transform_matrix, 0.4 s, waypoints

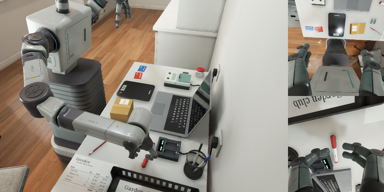R 660 -481 833, 0 9 -100, -99 14 2, 28, tips 0 -23 129, 12 22 130, -12 22 130. L 414 12 1216, 0 0 -100, 0 -100 0, 126, tips 0 75 145, 12 -74 147, -12 -74 147. Camera 796 -931 1545, -21 74 -64, 96 27 0
right matrix: -0.138 -0.990 -0.003 0.660 -0.986 0.137 0.094 -0.481 -0.093 0.016 -0.996 0.833; gripper: 0.028; thumb: 0.000 -0.023 0.129; index: 0.012 0.022 0.130; middle: -0.012 0.022 0.130
left matrix: 1.000 0.000 -0.001 0.414 0.000 -1.000 0.002 0.012 -0.001 -0.002 -1.000 1.216; gripper: 0.126; thumb: 0.000 0.075 0.145; index: 0.012 -0.074 0.147; middle: -0.012 -0.074 0.147

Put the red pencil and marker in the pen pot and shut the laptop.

right matrix: -0.090 -0.996 -0.002 0.668 -0.993 0.089 0.072 -0.475 -0.071 0.009 -0.997 0.836; index: 0.012 0.022 0.131; middle: -0.012 0.022 0.131
left matrix: 1.000 0.000 -0.001 0.415 0.000 -1.000 0.002 0.012 -0.001 -0.002 -1.000 1.215
